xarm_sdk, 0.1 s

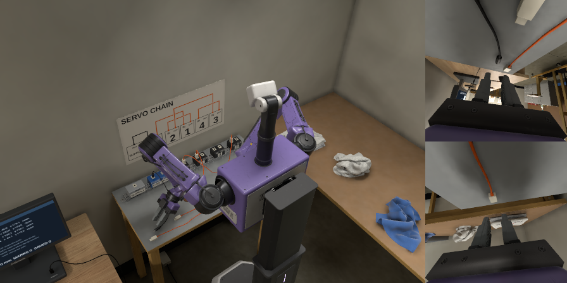R 333 -308 71, 0 -75 -67, 100 1 0, 26. L 333 352 63, -6 71 -70, -100 -9 0, 26. Base. Camera -698 775 1550, 60 -43 -67, -58 -81 0
right.set_servo_cartesian([332.7, -308.3, 71.5, -179.8, 48.2, 90.6])
right.set_gripper_position(234)
left.set_servo_cartesian([332.8, 351.7, 63.0, 179.9, 45.5, -84.9])
left.set_gripper_position(232)
base.move(0.0, 0.0, 0.0)

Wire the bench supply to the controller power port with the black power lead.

right.set_servo_cartesian([332.7, -308.0, 71.5, -179.7, 48.2, 90.7])
left.set_servo_cartesian([333.7, 351.2, 33.9, 179.9, 45.5, -84.9])
base.move(-0.1, 0.0, 0.0)
